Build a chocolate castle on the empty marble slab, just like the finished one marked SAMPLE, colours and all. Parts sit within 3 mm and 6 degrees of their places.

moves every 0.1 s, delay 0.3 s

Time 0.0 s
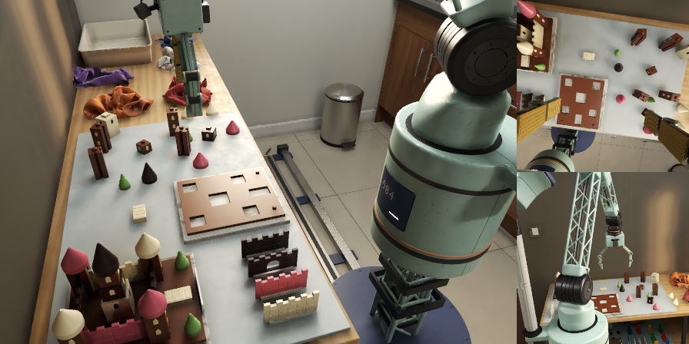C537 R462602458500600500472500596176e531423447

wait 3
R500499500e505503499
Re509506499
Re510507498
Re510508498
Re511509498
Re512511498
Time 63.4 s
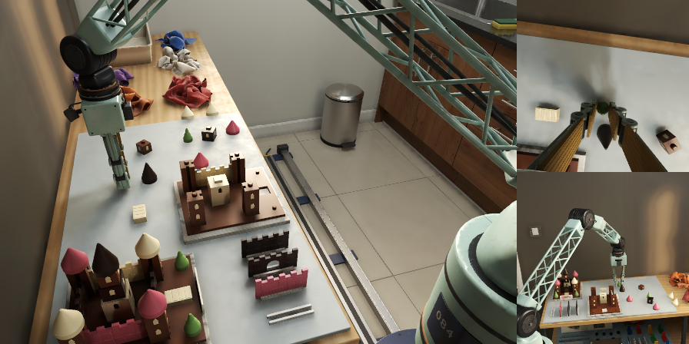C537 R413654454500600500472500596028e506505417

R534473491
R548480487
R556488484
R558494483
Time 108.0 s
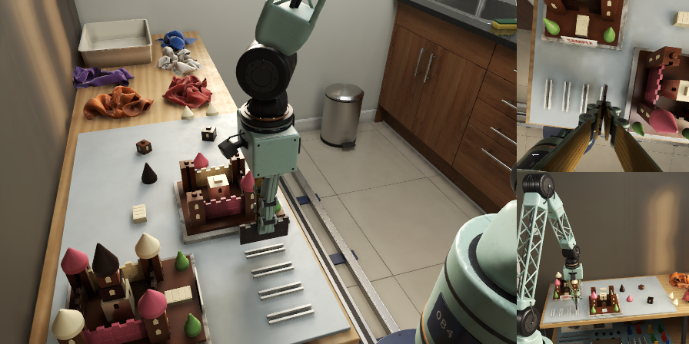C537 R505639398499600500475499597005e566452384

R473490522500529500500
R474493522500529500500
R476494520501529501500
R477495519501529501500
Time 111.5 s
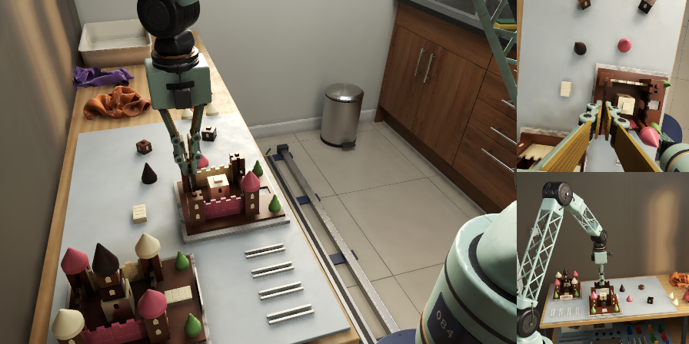C537 R463631432500600500596500528005e544466401

R500527500
R500527500
R500524500
R501517500
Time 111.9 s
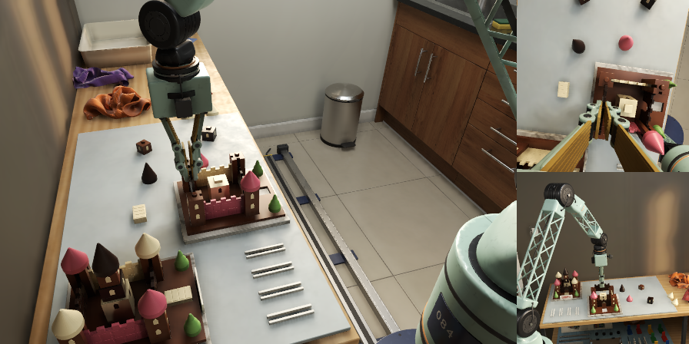C537 R463639432500600500596500528005e538470403

R500510500
R500503500
hold
hold
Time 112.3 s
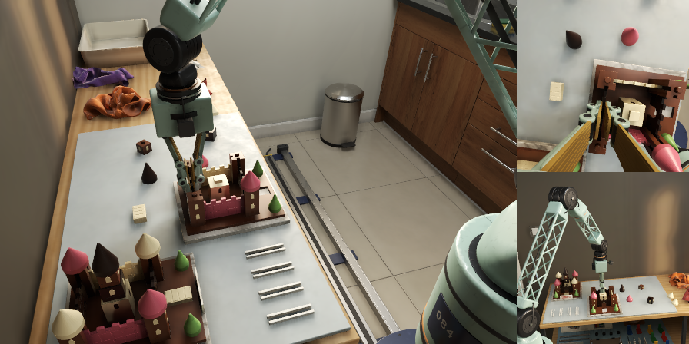C537 R463649432500600500596500528005e534474405

R500501500500500500512
hold
hold
hold
hold
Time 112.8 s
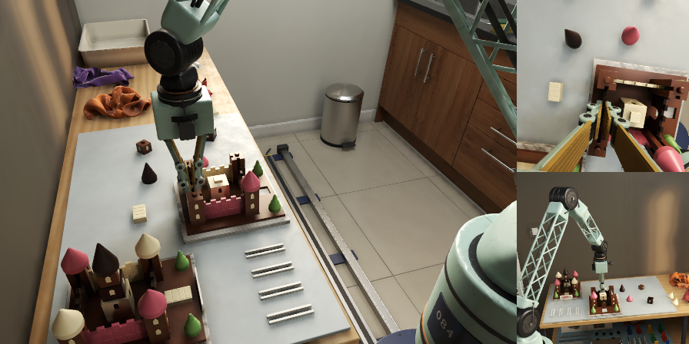C537 R463649432500600500596500528005e534474405

hold
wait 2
R500491500
R498482499
R492477498
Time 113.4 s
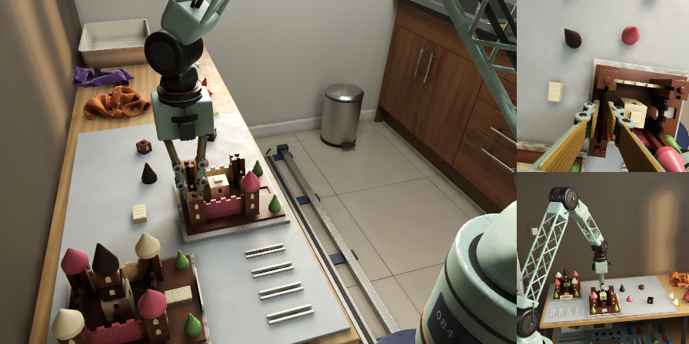C537 R463649432500600500596500528018e534474405

R483480496500500499524
R471491493
R460505491
R454518490500499500500
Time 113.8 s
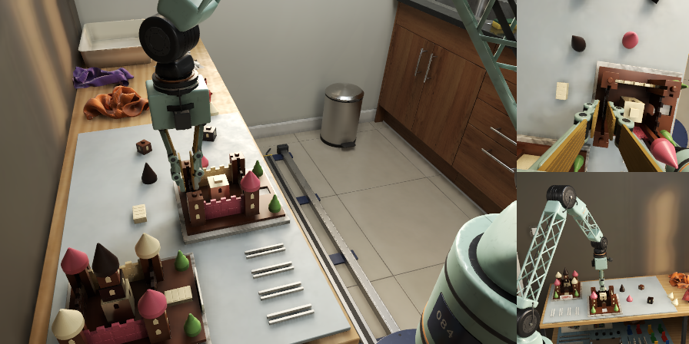C537 R459640431500600500596500528018e537471402

R454523490
R458525490
R466526492
R479521495
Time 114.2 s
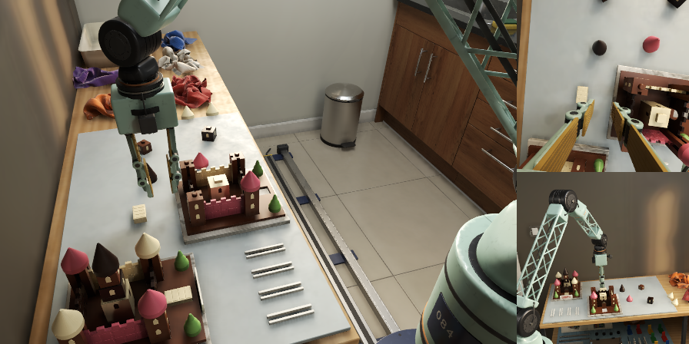C537 R441645427501600500596499529042e523482401

R490516498
R497509500
hold
hold
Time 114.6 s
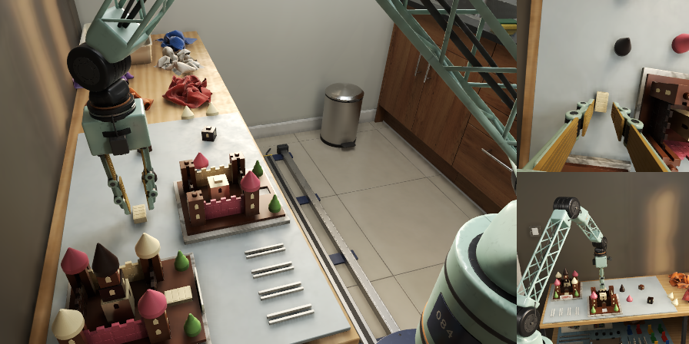C537 R430654424502600500596498529042e514491401

hold
R500504499
R500507499
R500508500
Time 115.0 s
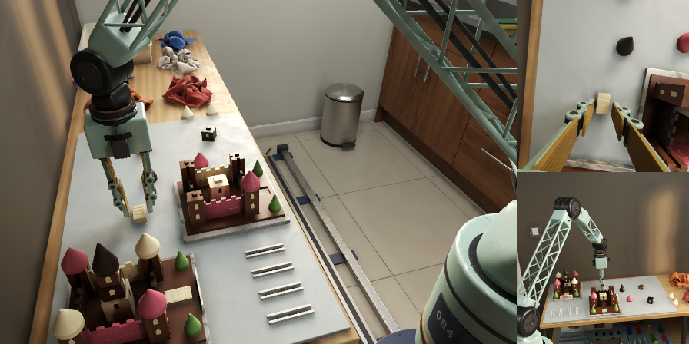C537 R430655424500600500596500529042e514490401

R501506500
hold
R500501500
hold
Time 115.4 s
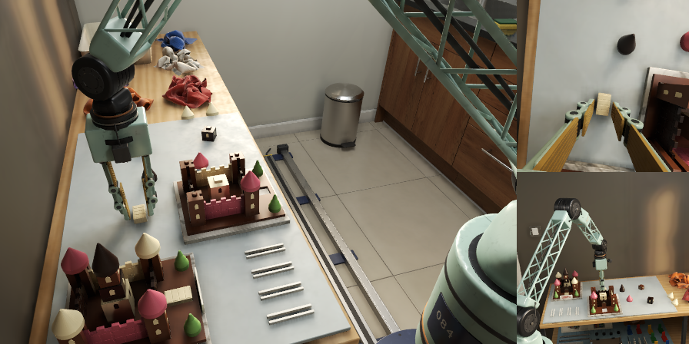C537 R430658424500600500596500529042e512492401

R500500500500500500484
R500500500
hold
hold
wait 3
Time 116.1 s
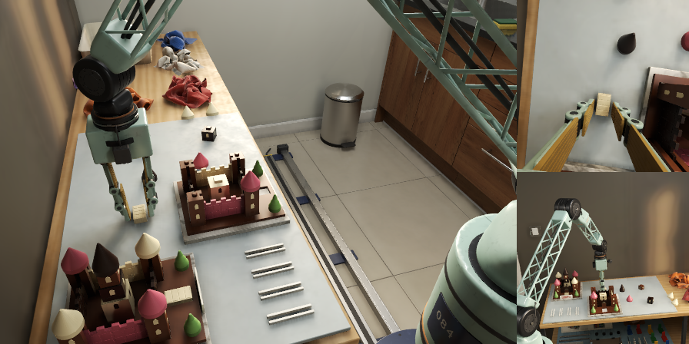C537 R430658424500600500596500529042e512492401

hold
R500501500
R500501500500500500497
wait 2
R500492500
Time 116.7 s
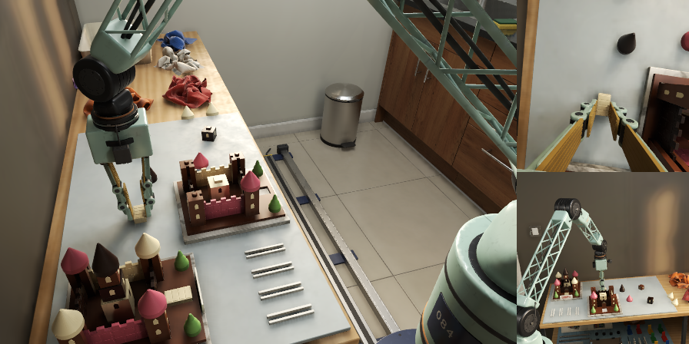C537 R430658424500600500596500529028e512492401

R500481500
R500464500
R501454500500499500500
R509454502500497499500
R519463505500493499500
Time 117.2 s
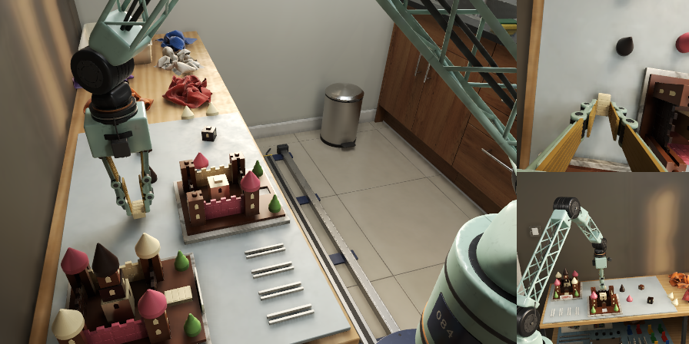C537 R430650424500600500596500529028e516488400

R533474509499485499500
R545483512499477499500
R549492513500473499500
R547498512500471499500
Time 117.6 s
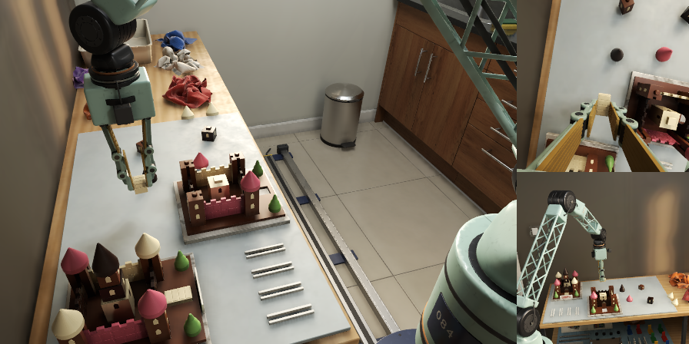C537 R439633426499600500591500541028e529476399

R545500511500470498500
R543500511500470498500
R541500510500470498500
R541500511501470498500
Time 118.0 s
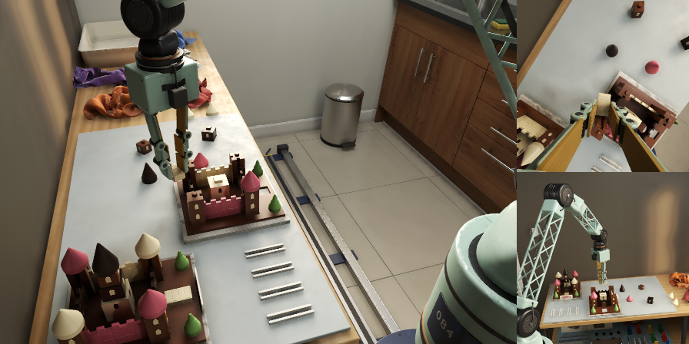C537 R459631432498600500565501576028e542467401

R542500511501470498500
R544501511501469498500
R547503512500470498500
R548506513500471498500
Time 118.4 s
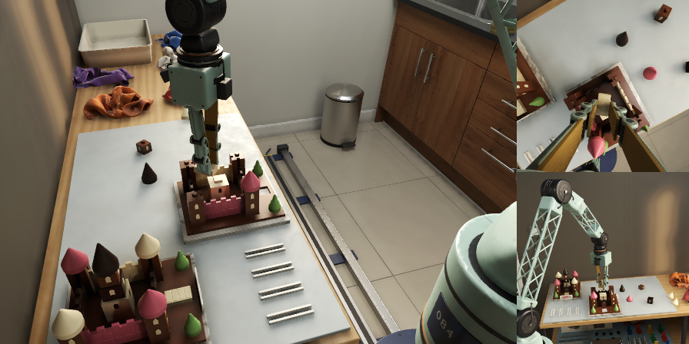C537 R478631437498600500524500597028e553461403

R545514512501477498500
R539523509501483498500
R525531506501490498500
R511533503500496498500
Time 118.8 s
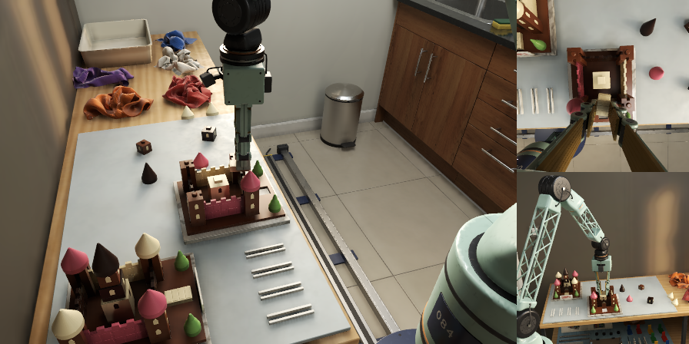C537 R498635443498600500481500598028e563457406

R503528501
R501519501
R500511500
R500506500
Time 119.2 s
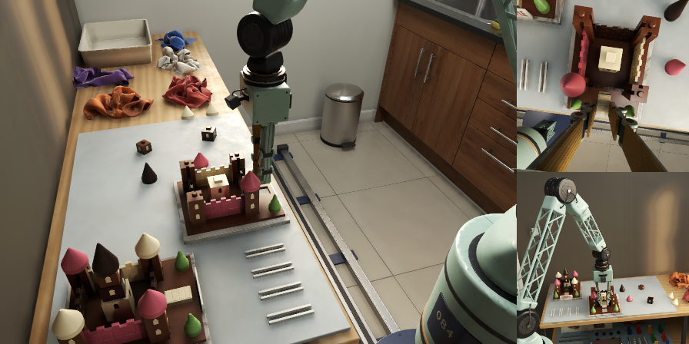C537 R505648444500600499472501596028e557462413

R500502499501500500500
R500501500
hold
hold
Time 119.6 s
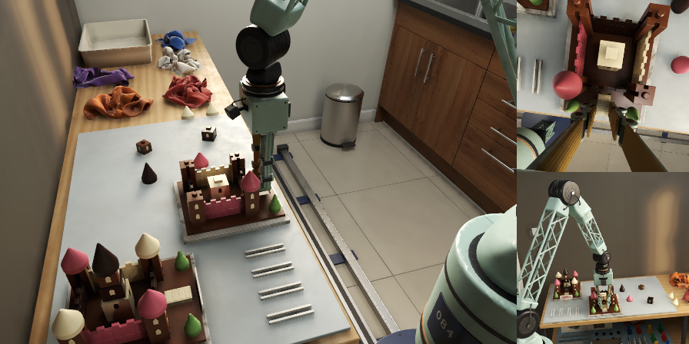C537 R505651444500600500472500596028e555464414

hold
R500502500
R500505500
R500506500
R500505500
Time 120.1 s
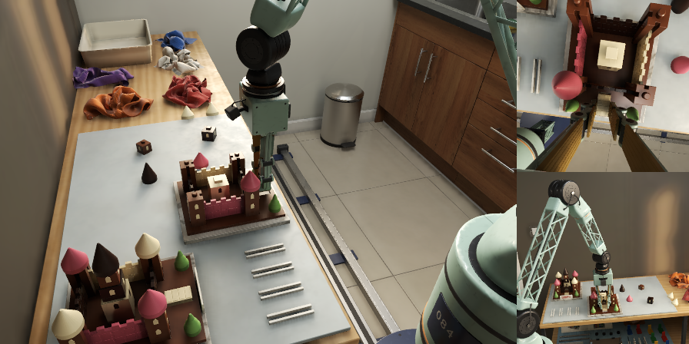C537 R505651445500600500472500596028e554464414

R500505500
R500505500
R500504500
hold
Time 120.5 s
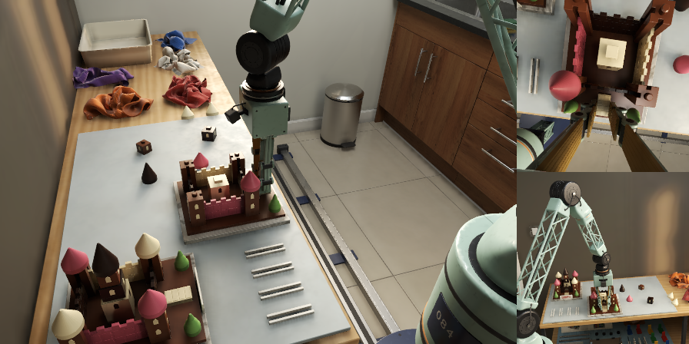C537 R505654444500600500472500596028e552465415

hold
R500500500500500500512
hold
hold
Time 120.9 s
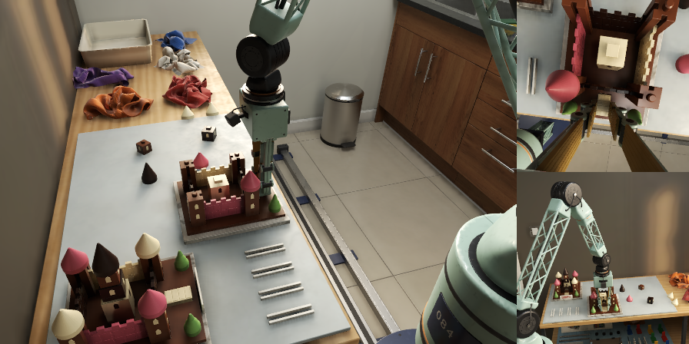C537 R505655444500600500472500596028e552466416

hold
hold
hold
R500491500
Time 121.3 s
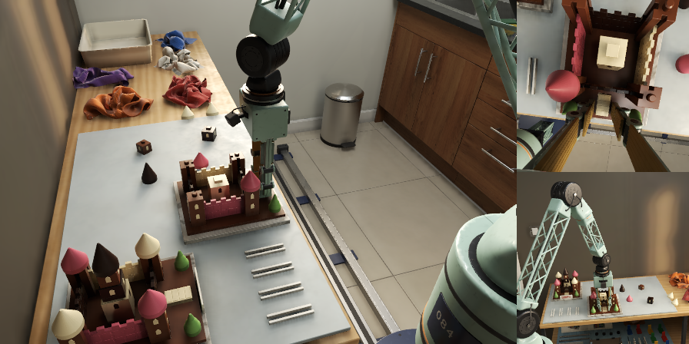C537 R505655444500600500472500596040e552466416

R500480500
R500468500
R500464500
R500470499
R499482500
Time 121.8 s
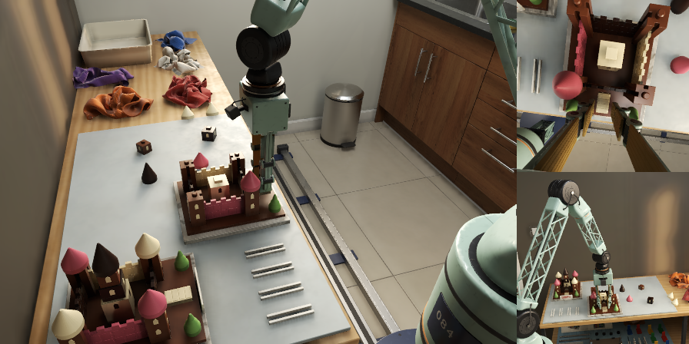C537 R505647445500600500472500596040e558462412

R499493500
R500498500
R500500500
hold
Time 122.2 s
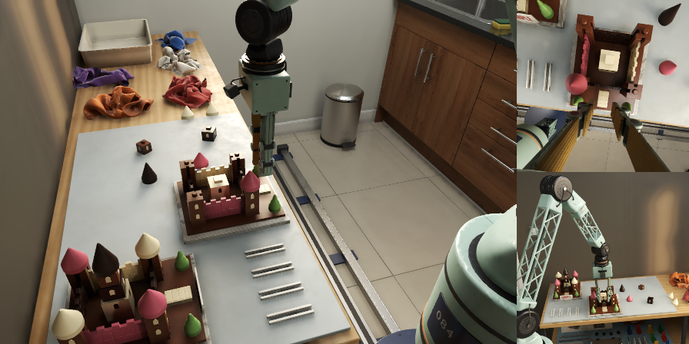C537 R505638444500600500472500596040e564457408

B500499500
B500492500
B500479500
B500465500
B500454500
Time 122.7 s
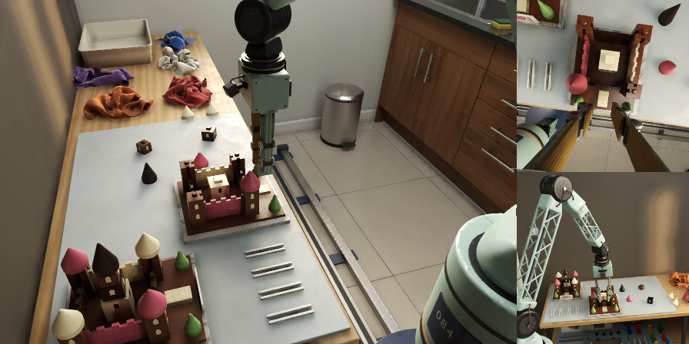C537 R505638445500600500472500596040e564457409

B500448500
B500447500
B500451500
B500458500
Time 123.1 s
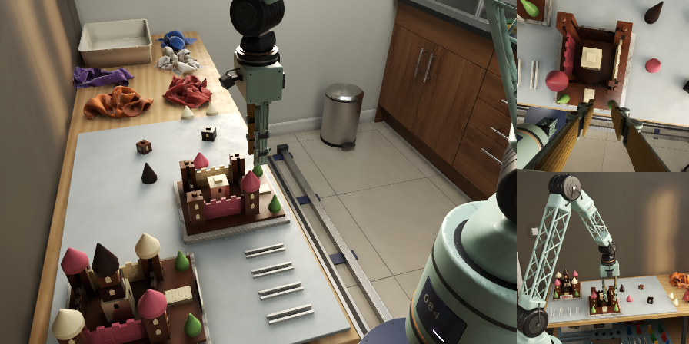C537 R500638460500600501472499596040e558457427

B500470500
B500484500
hold
hold
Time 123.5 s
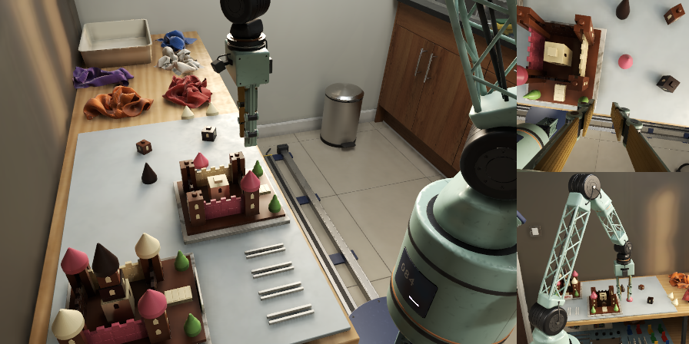C537 R494638480500600500472500596040e553458445

hold
hold
hold
R499494503500501500500
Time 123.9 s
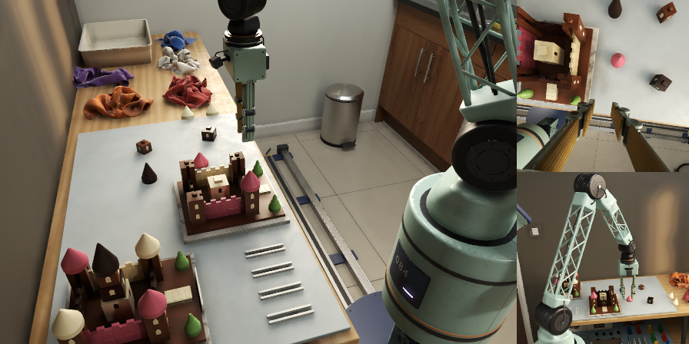C537 R494638482500600500472500596040e553458446

R497489508499502500518
R492490520498507500500
R486497533498513499500
R482504545497520498500
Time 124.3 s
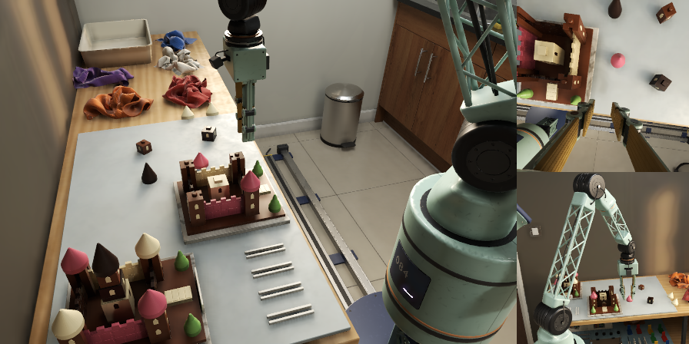C537 R493636483500600500473500596040e554457446

R480507551496525497500
R480508551495528497500
R480508548496529496500
R481508546497529496500
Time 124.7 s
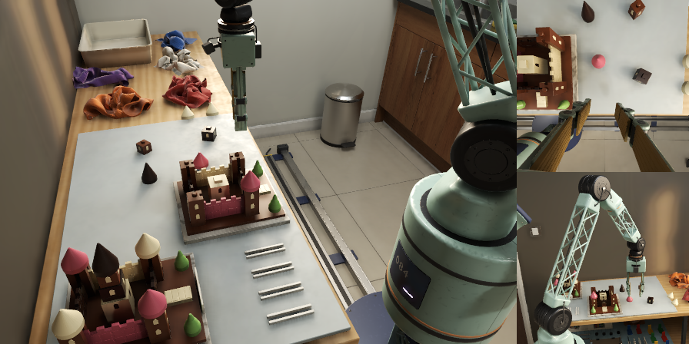C537 R487635499502600495496505600058e548464459

R482509545498529496500
R483508545498529495500
R482508545497529494500
R482509546497528494500
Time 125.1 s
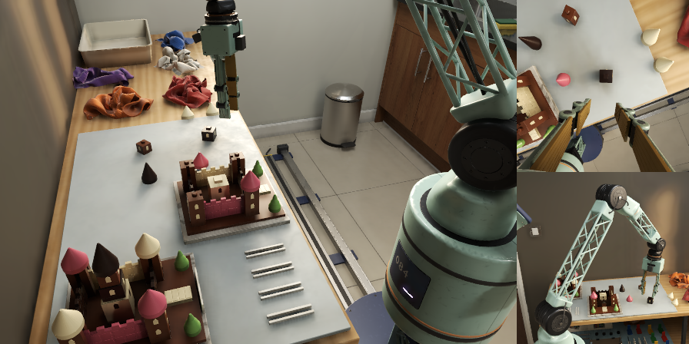C537 R478638519505599486540511591058e539477476

R481509548498528493500
R479509550499527493500
R479510551499525493500
R482512545499520495500
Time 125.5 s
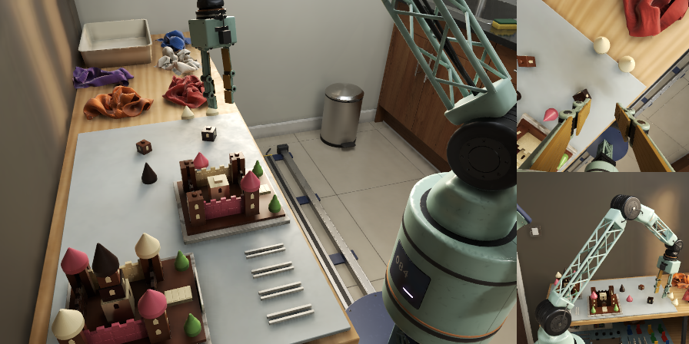C537 R470641540508597477576509564058e531493493

R485515536499514497500
R490515521501508499500
R495514509501503500500
R499507502
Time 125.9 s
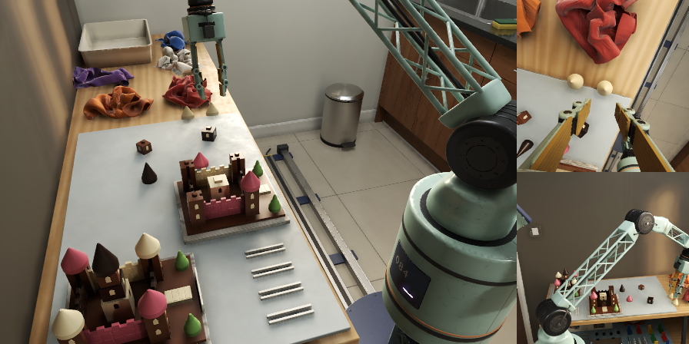C537 R462645560510595471594501535058e524514508

R500504501502500501500
R500500500
hold
hold
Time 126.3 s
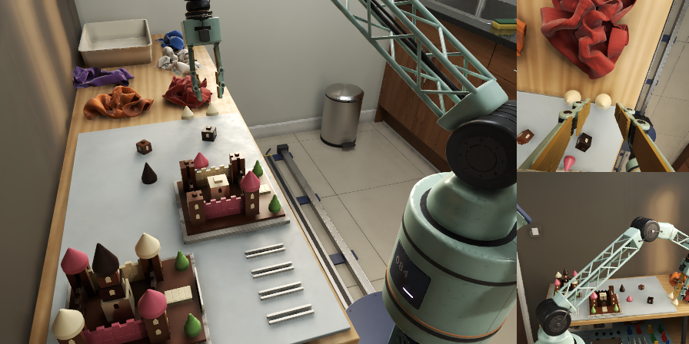C537 R460650564510595470595500530058e523518510

hold
R500500499
hold
R500500499
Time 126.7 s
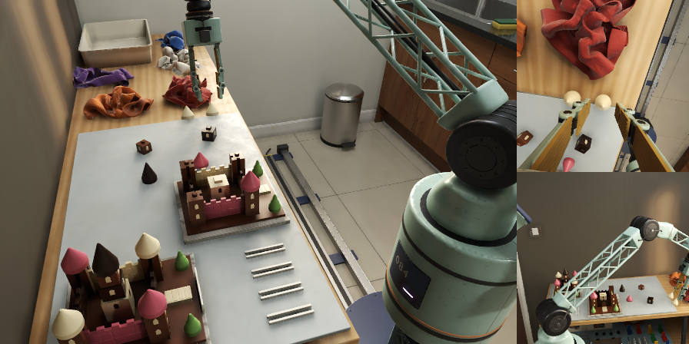C537 R460649564509595472595500530058e523517509

hold
hold
hold
R501507499
R501515497
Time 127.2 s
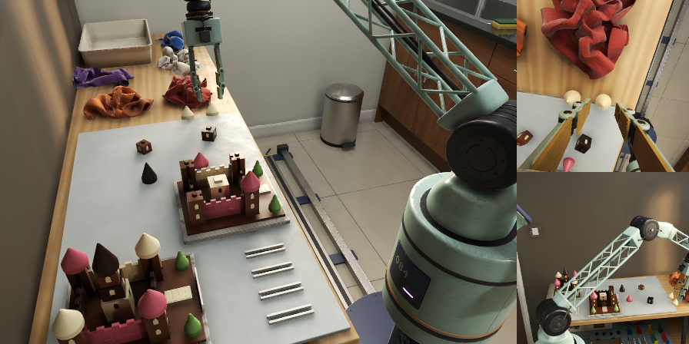C537 R460649564509595472595500530058e524516509

R502523494
R502524493
R502519494
R501511497
